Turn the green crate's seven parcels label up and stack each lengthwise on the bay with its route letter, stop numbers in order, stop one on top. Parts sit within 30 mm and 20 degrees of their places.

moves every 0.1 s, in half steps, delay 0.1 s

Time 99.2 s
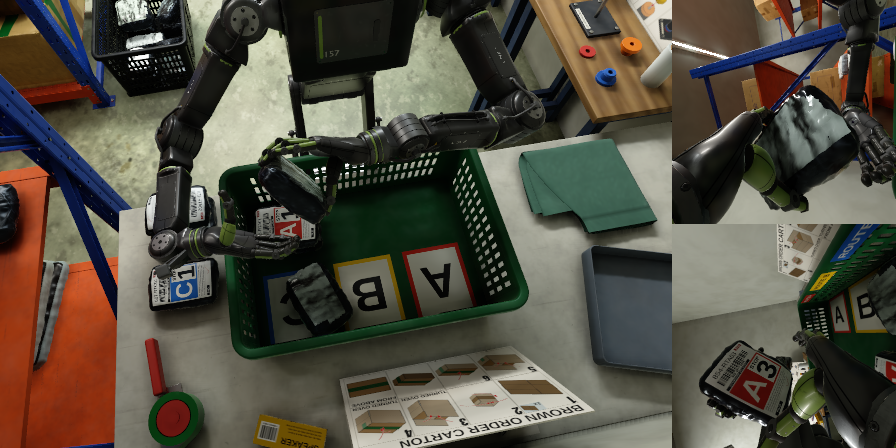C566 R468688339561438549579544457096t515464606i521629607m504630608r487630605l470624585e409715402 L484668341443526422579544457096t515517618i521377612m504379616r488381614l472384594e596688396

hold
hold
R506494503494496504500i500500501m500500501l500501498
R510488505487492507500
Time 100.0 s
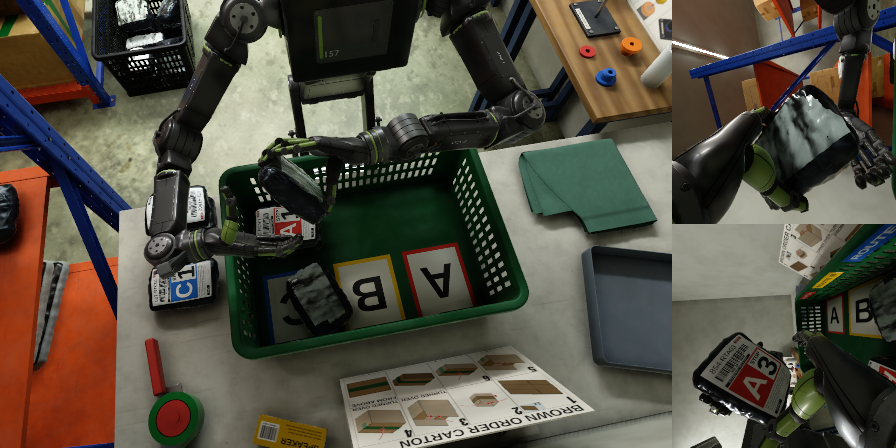C566 R470686340561451562579544458096t515464606i521630608m504630609r487630605l470622587e410711397 L484668341443526422579544457096t515517618i521377612m504379616r488381614l472384594e596688396

R515480509477486514500
R515480509479486512500
R513482507479488512500
R513484507481488512500 Lt497474506i500508504
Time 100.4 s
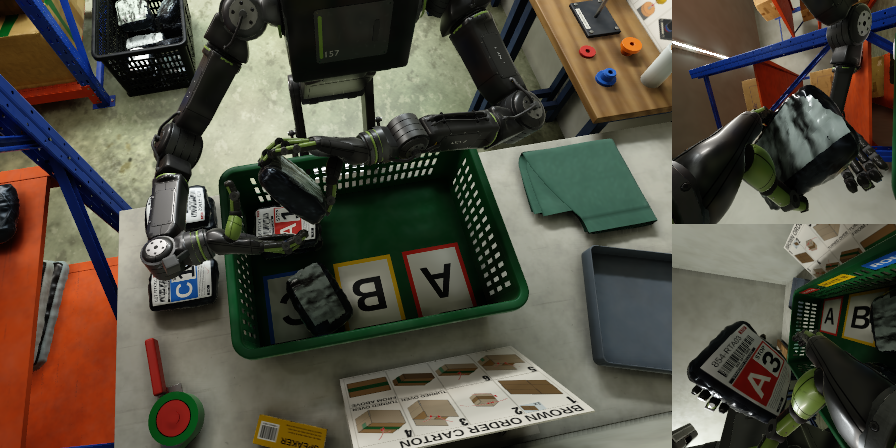C566 R472683342556468576580545460096t515464606i521630608m504630609r487630605l470622587e413706390 L484668341443526422579544457096t515517618i521377612m504379616r488381614l472384594e596688396

R513484509483488509500
R515482511485490507500
R517480513487492507500
R521478516487492507500
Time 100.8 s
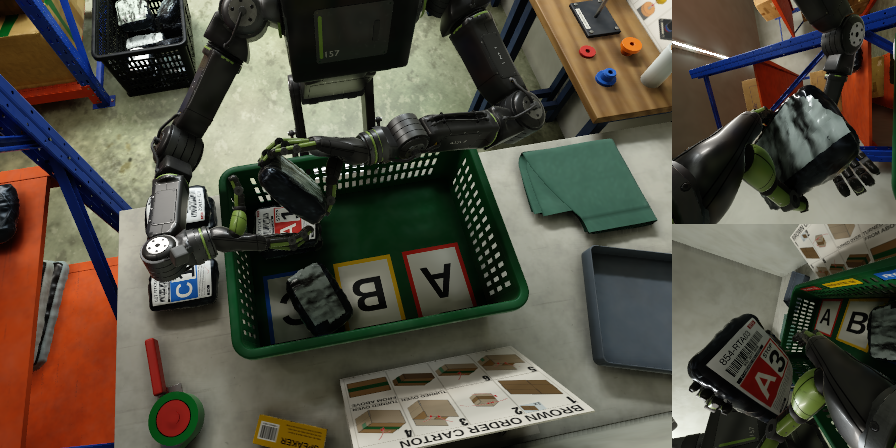C566 R475680343552481583580545460096t515464606i521630608m504630609r487630605l470622587e415702385 L484669341443526422579544457096t515517618i521377612m504379616r488381614l472384594e596688396

R526476518490494505500
R526476518
R524480518498500502500
R519484516
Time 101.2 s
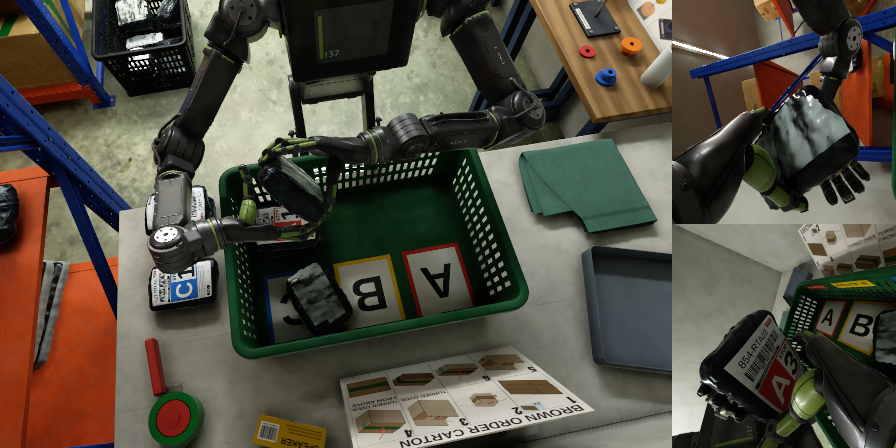C566 R480676347549488586580545461096t515464606i521630608m504630609r487630605l470622587e416700383 L484668341443526422579544457096t515517618i521377612m504379616r488381614l472384594e596688396

R511490511
R504494506
hold
hold
Rt500504504i500493505m500495504r500495504l502494506
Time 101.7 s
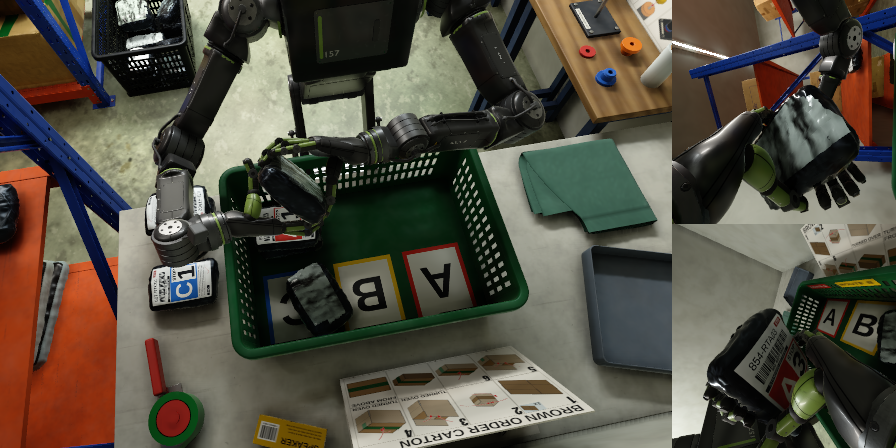C566 R481675348550488586580546460096t515464606i521630608m504630609r487630605l470622587e416700383 L484668341443526422579544457096t515517618i521377612m504379616r488381614l472384594e596688396

Rt500505505
Ri500494505m500495504r500495504l501494506
Rt500503503i501500500m500495504r500495504l500495504
Rt500503502m500495504r500496504l499495504
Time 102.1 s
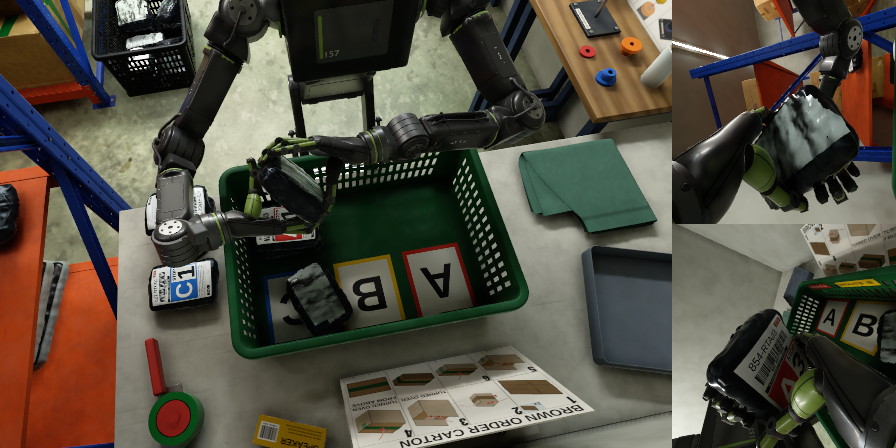C566 R481675348550488586580546460096t515468611i521624612m504624613r487625609l472614595e416700383 L484668341443526422579544457096t515517618i521377612m504379616r488381614l472384594e596688396

Rt500503502i500501499m500495504r500496504l500495504
Rt500503502m500495504r500495504l500495503
Rt500503502m500499500r500494504l500495504
Rt500504502m500500499r500493504l500495503
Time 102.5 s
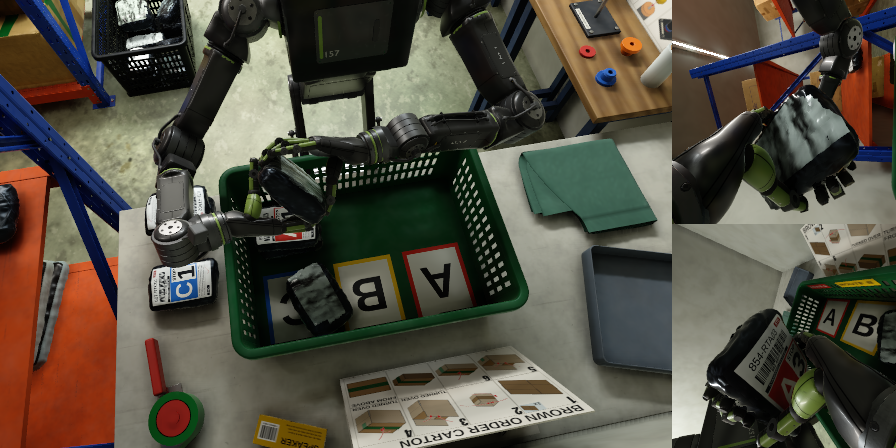C566 R481675348550488586580546460096t515473614i521625611m504620618r487619615l472607600e416700383 L484668341443526422579544457096t515517618i521377612m504379616r488381614l472384594e596688396

Rt500504503r500499501l500497502
Rt500504503
Rt500504502
Rt500504502
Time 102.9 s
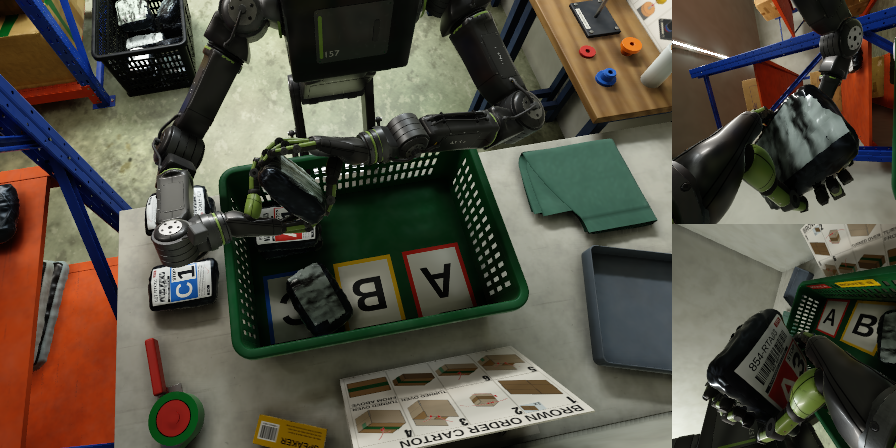C566 R481675348550488586580546460096t515477617i521625611m504621616r487618616l472603603e416700383 L484668341443526422579544457096t515517618i521377612m504379616r488381614l472384594e596689396

Rt500505502i500497502m500498501r500499499l500510493
Rt500515505i500492505m500494502l500511492
Rt501527506i500487506m500491502r500497501
Rt501530506i500486506m500490503r501495502
Rt501529506i500486506m500489503r501495502 Lt497473506i501507504r501509503
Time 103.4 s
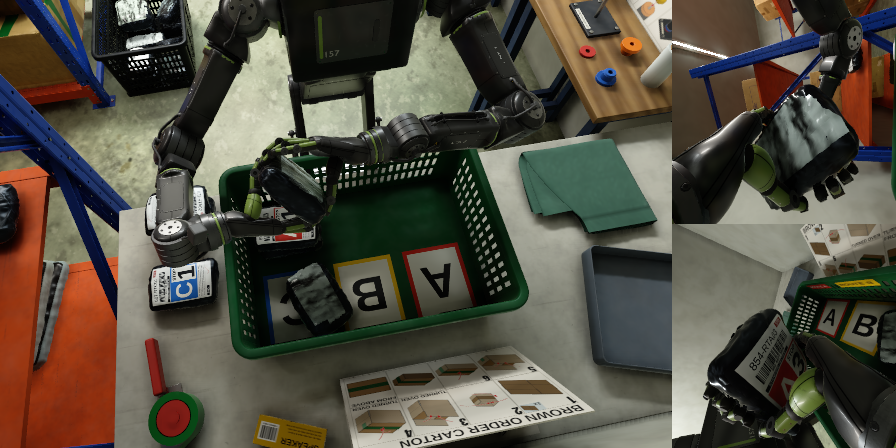C566 R481675348550488586580545460096t515481619i521623613m504620617r487617615l472613596e416700383 L484668341443526422579544457096t515517618i521377612m504379616r488381614l472384594e596688396

Rm500488503r501494502
R502498504 L500496504
Ri500488505r500495502
L500496504498500500500r500510504
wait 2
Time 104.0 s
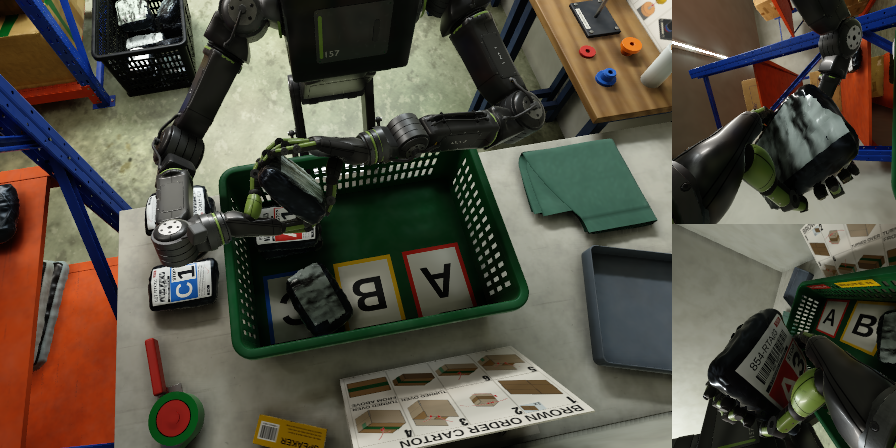C566 R481675348550488586580545460096t515482619i521621613m504620617r487616616l472614595e416700383 L484668340444526421579543457096t515517618i522376612m505379616r488381614l472384594e596688396

hold
hold
hold
Rt503528506i499489505r501494502
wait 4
Lt500487504i500504502m500505502r500505502
Lt501500500i500500501m500500501r500500501
Lt499502499i500498498m500498498r500498498l500498498
L500498504t498503499i500497497m500496496r500497497l499496496
Lt498510493i500496496m500491492r500488489l498491490
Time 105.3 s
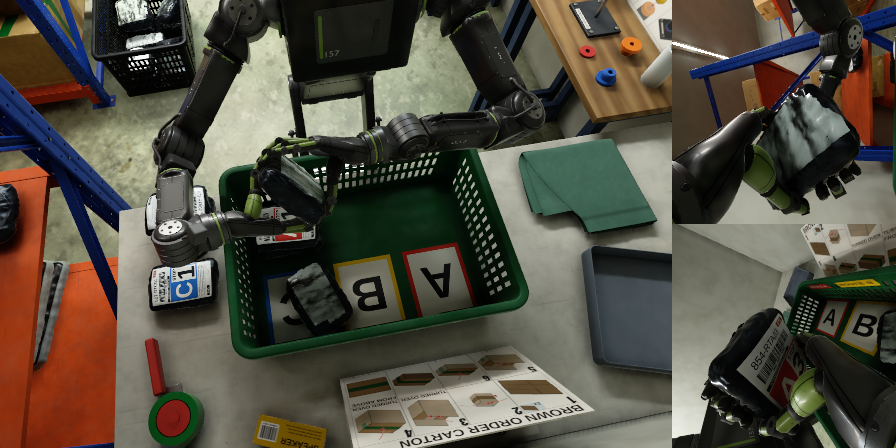C566 R481675348550488586580545460096t516483619i520622613m504620617r487616616l472614595e416700383 L484668340443525421579544457096t516520617i521375611m505378615r488380614l472384593e596688396

Lt499514489r500490491l498492492
Lt501511491i500498499l498494493
Rt501527506i501489505r501494503 Lt501506495
Ll500499499
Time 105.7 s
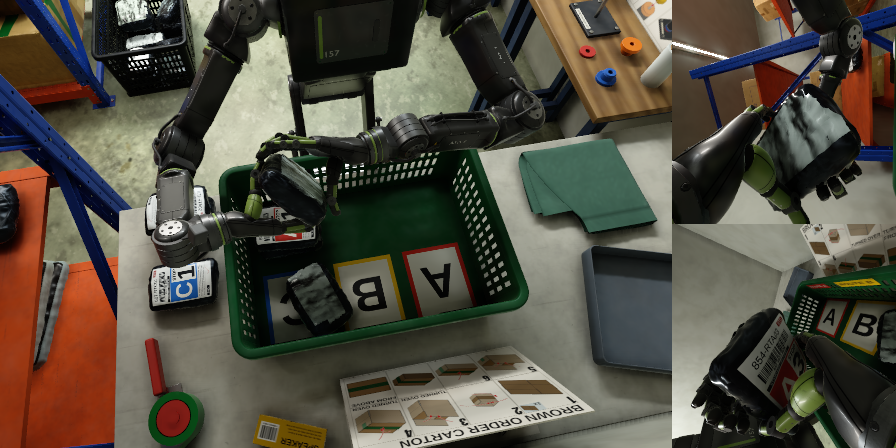C566 R481675348550488586580546460096t516483619i520622613m504620617r487616616l472614595e416700383 L484668340443525421579543457096t515534607i522371607m505369608r488369604l469375583e596688396

Lm499500500
Rt500527506r501492503
Li500499499
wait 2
R496500498 L513490515
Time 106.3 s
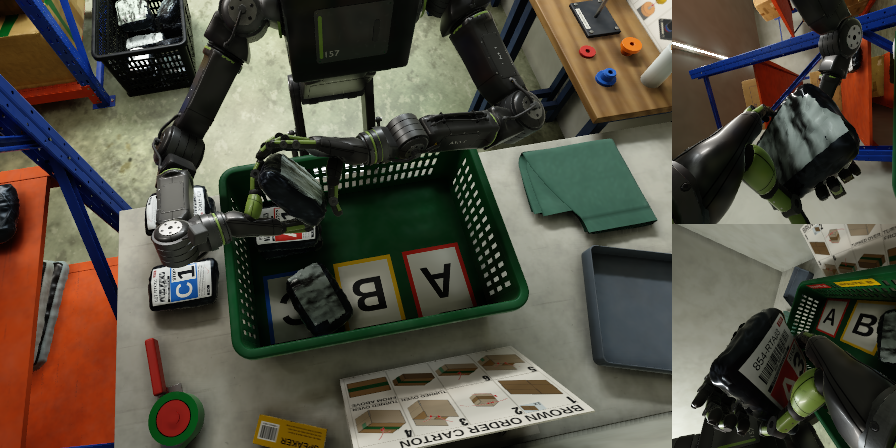C566 R481675348550488586580546460096t515483619i520622612m504620617r487616616l472614595e416700383 L484668340444525422579543457096t515536606i522370607m504369608r488369604l469375583e596688396

R487504491 L533474535
R495512484496500500500 L552468546504498504500
R516522481488504501500 L564472543515492509500
R545530482480502502500 L569480530521490516500
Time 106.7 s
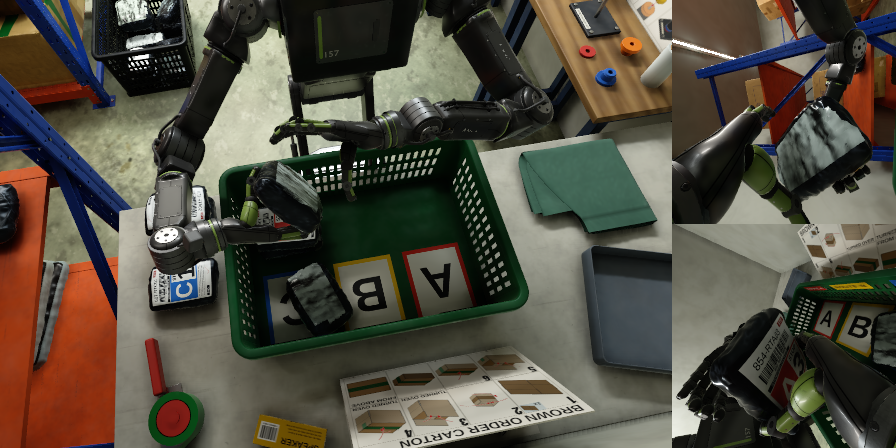C566 R480678345550490586579545459096t515483619i520622612m504620617r487616616l472614595e417699383 L492664347444527421579546460096t515536606i522370607m504369608r488369604l469375583e601689399

R569532484472498502500t502526506i501490505r501493503 L564490517526488520500
R581530487466496503500 L557498507528486520500
R584530493464494505500 L554502504528486520500
R580528497466492507500m499487503r501494502 L552504504528488518500
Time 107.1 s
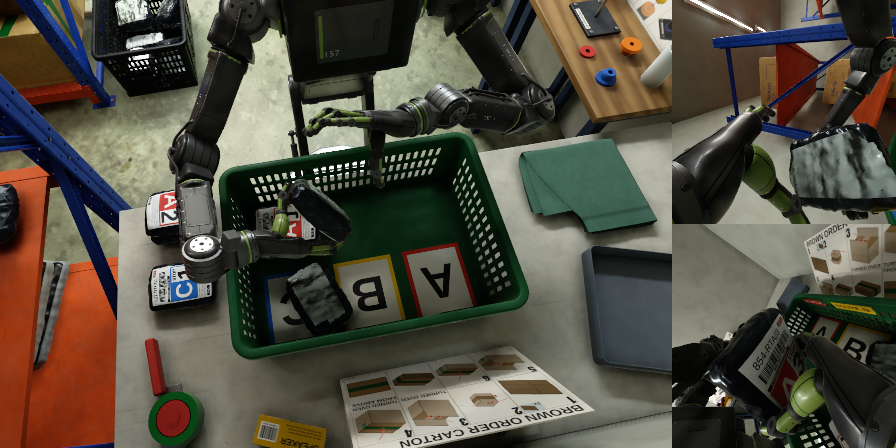C566 R495686341549509587580536452096t515483619i520622612m504620617r487616616l472614595e425700378 L506663350447534422574563478096t515536606i522370607m504369608r488369604l469375583e608697408

R578526500464490507500 L552504504528488518500
R578526500464488507500 L550504504528486520500
R574526500466488505500 L550506502528486520500
R572528502466488505500 L552508502528486518500
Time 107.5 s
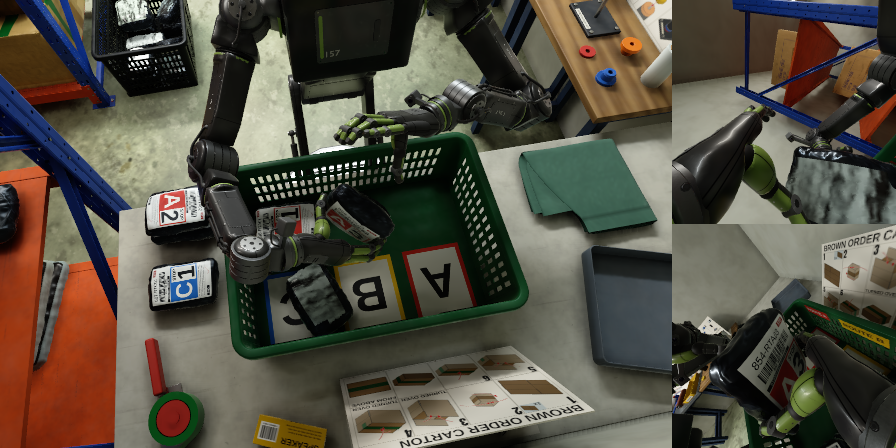C566 R512694340540534585582528450096t515483619i520622613m503620617r487616616l472614595e436698374 L517665350449543426565576500096t515536606i522370607m504369608r488369604l469375583e611704415

R568528502464488507500 L552508502528488518500
R567528505464486507500 L552508502528488518500
R563526505466486505500t501526506i502491505r501493503e539484489 L552508502528488518500
R561530505466486505500 L554510504530486518500
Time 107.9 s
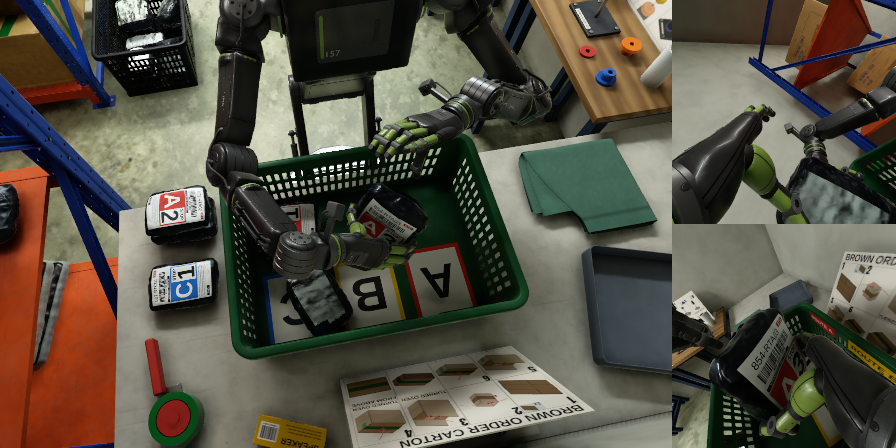C566 R526702340529556577586519453096t515483619i520622613m503620617r487616616l472614595e446696371 L529667350449551431553582522096t515536606i522370607m504369608r488369604l469375583e614708423

R558530503466486505500 L553512506530486518500
R555530506466486505500 L553512506527488516500
R551530506466486505500t500526506r501494502 L553512506529488516500
R547530504466486503500 L553510508530488518500e515502531
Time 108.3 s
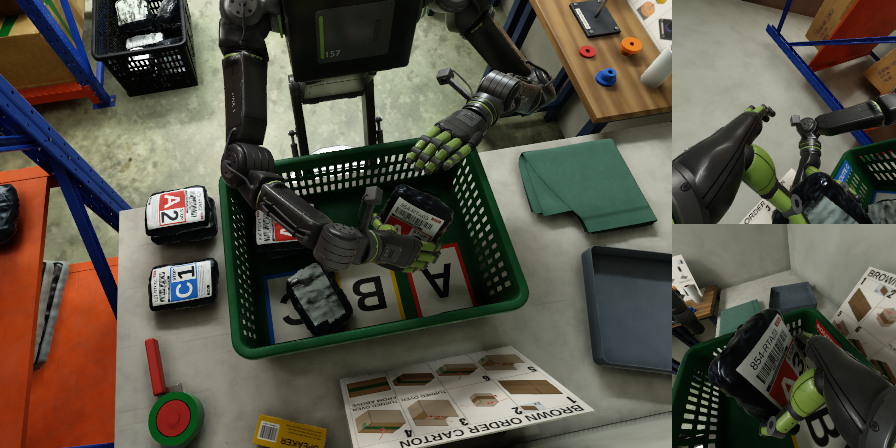C566 R539710340519575563591511460096t515483619i521622613m503620617r487616617l472614595e455694370 L541670351448559438538581544096t515536606i522370607m504369608r488369604l469375583e618709431

R545532504466486503500 L553512510530486518500
R543532505466484503500 L553514512529486516500
R540532503466484503500t501526506i500491504r501493503 L553514514529488516500
R536532501468484503500 L551512514529488516500
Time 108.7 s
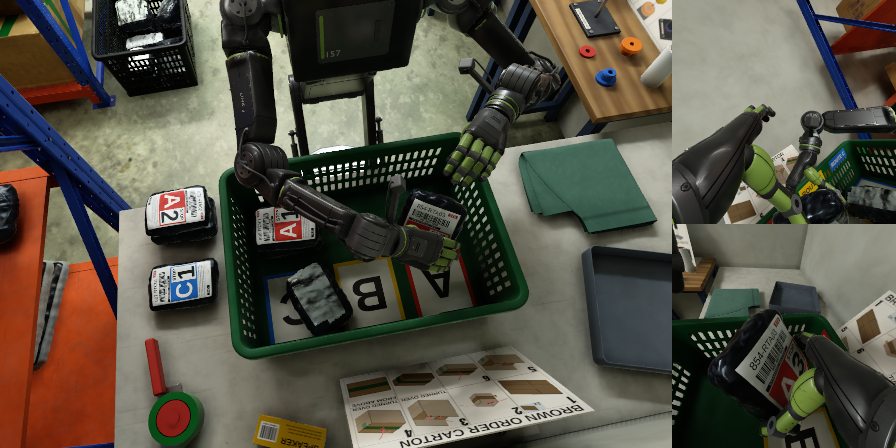C566 R549718340511589544595504469096t515483619i521622613m503620617r487616616l472614595e462694370 L553674353445564447522573565096t515536606i522370607m504369608r488369604l469375583e622709439

R532532501468484503500 L551514516529486514500
R530532502468484503500 L552514518529486514500
R528534500468482503500m500487503r501494502 L550516520531488515500
R526534498466482503500 L550516522531488515500
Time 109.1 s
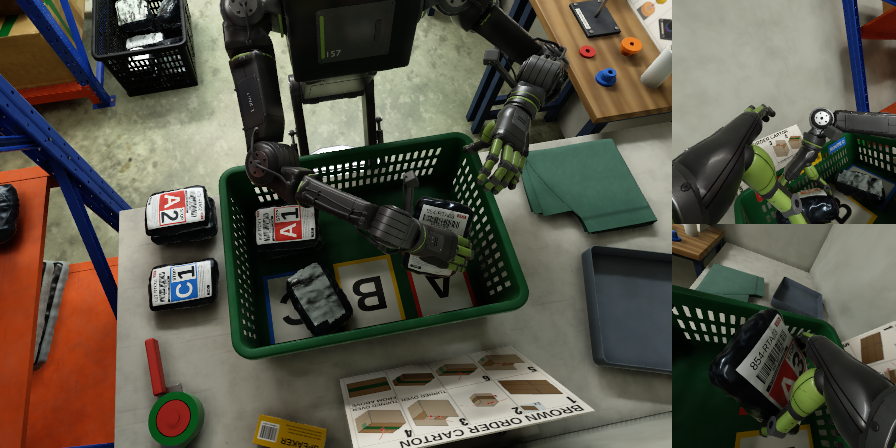C566 R556726339504597522598500481096t515483619i521622613m503620617r487616617l472614595e467695371 L565678357442569456507558581096t515536606i522370607m504369608r488369604l469375583e627706448

R522534496466482503500 L550514522531486513500
R522534496468482501500 L550514522531486511500
R518534495468482501500 L548516524531488511500
R515534493468482503500 L546516524531488511500
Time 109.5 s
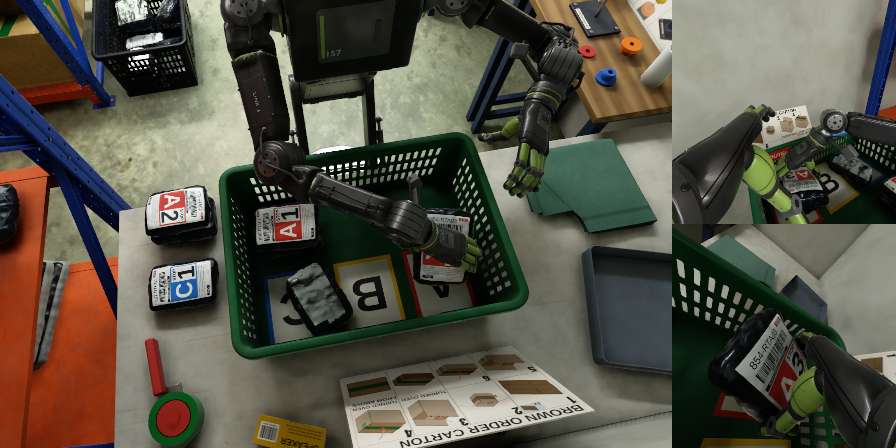C566 R562735337501600498600499494096t516482619i521622613m504620617r487615617l472614595e471697373 L577682362438571467493537593096t515536606i522370607m504369608r488369604l469375583e632700457

R513536491470482502500 L548516526531486511500
R511534487472482502500 L548516526531486511500
R507532487474484500500e506500502 L546516528531488511500
R505530486476486500500t498526506i500492504r501493503e502494498 L544516528531488511500
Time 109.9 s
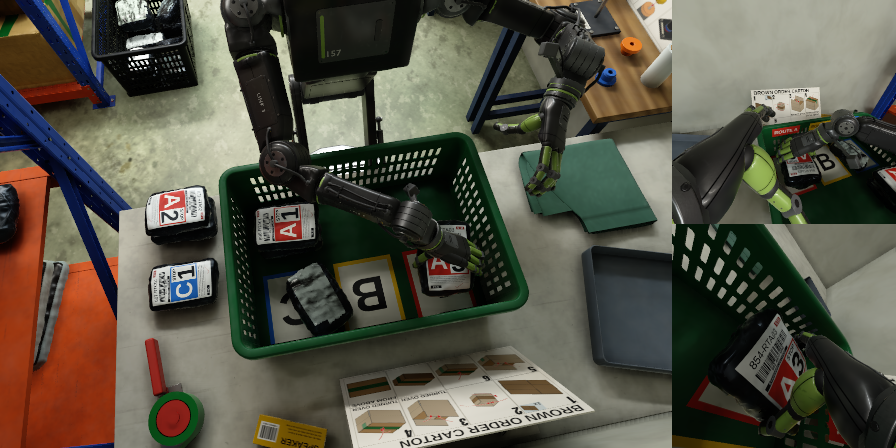C566 R565744333501597476600501508096t516482619i521622613m504620617r487615617l472614595e473699375 L587686367434571477481513597096t515536606i522370607m504369608r488369604l469375583e635695464

R503530482478486502500e504490498 L542516527531488509500
R500530480480488502500e508490497 L538514527529490508500
R498528478484492499500i500493504r501495502e508490497 L534512525525490508500
R496522480488494499500e508494499 L524508520516492505500
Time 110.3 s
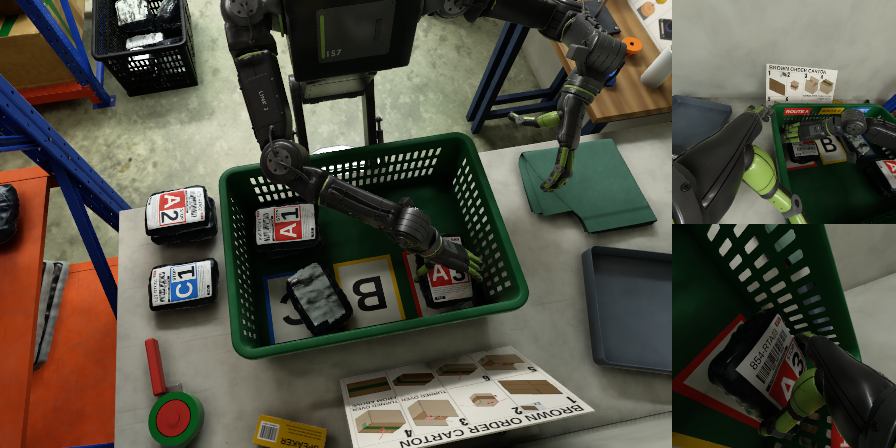C566 R567751328503592461598504517096t516482619i521622613m504620617r487615617l472614595e474698374 L597689373430570487472490596096t515536606i522370607m504369608r488369604l469375583e636691469

L509502511508496501500
hold
hold
hold
